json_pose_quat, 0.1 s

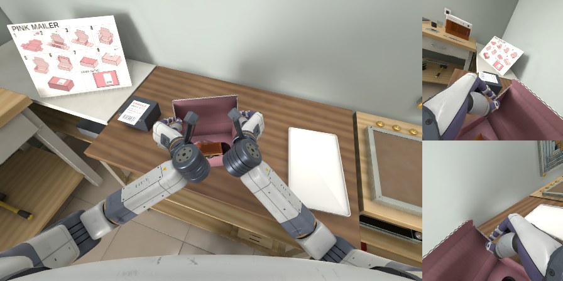R 572 -90 172, 80 37 -48, 45 -89 7, 0, tips 17 37 124, 17 52 126, 6 45 63, -10 43 56, -22 42 51. L 545 116 173, 86 -15 -48, -20 -98 -6, 0, tips 17 -38 124, 17 -53 126, 7 -45 62, -11 -43 56, -22 -42 51. Base. Head 0 55. Camera 124 0 656, 58 0 -81, 0 -100 0
{"right": {"position": [0.572, -0.090, 0.172], "rotation": [0.092, -0.832, -0.217, -0.502], "gripper": 0.000, "thumb": [0.017, 0.037, 0.124], "index": [0.017, 0.052, 0.126], "middle": [0.006, 0.045, 0.063], "ring": [-0.010, 0.043, 0.056], "little": [-0.022, 0.042, 0.051]}, "left": {"position": [0.545, 0.116, 0.173], "rotation": [0.025, 0.854, -0.105, 0.508], "gripper": 0.000, "thumb": [0.017, -0.038, 0.124], "index": [0.017, -0.053, 0.126], "middle": [0.007, -0.045, 0.062], "ring": [-0.011, -0.043, 0.056], "little": [-0.022, -0.042, 0.051]}, "base": [0.000, 0.000, 0.000], "head": [-0.001, 0.951]}

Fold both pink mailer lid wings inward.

{"right": {"position": [0.556, -0.090, 0.161], "rotation": [0.092, -0.831, -0.226, -0.501], "gripper": 0.001, "thumb": [0.017, 0.050, 0.119], "index": [0.019, 0.037, 0.120], "ring": [-0.010, 0.043, 0.055]}, "left": {"position": [0.529, 0.110, 0.162], "rotation": [0.025, 0.854, -0.114, 0.508], "thumb": [0.017, -0.053, 0.119], "index": [0.019, -0.037, 0.120], "ring": [-0.011, -0.044, 0.055], "little": [-0.021, -0.041, 0.052]}}
